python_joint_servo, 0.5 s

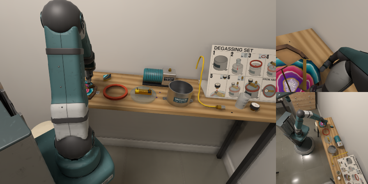R joints -51 15 121 9 1, 368 401 47, -3 -1 -100, 65 76 -3, 25, tips 15 18 124, 15 73 125, 6 45 63. Torso joints 482. Camera -74 -358 610, 61 53 -59, 69 -73 6
arm.servo_j([-0.884, 0.255, 2.108, 0.160, 0.019])
arm.gripper.move(0.025)
arm.move_thumb(0.015, 0.018, 0.124)
arm.move_index(0.015, 0.073, 0.125)
arm.move_middle(0.006, 0.045, 0.063)
torso.move(0.482)

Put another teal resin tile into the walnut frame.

arm.servo_j([-0.882, 0.271, 2.116, 0.136, 0.018])
arm.gripper.move(0.030)
arm.move_thumb(0.015, 0.016, 0.125)
arm.move_index(0.015, 0.079, 0.125)
arm.move_middle(0.006, 0.044, 0.072)
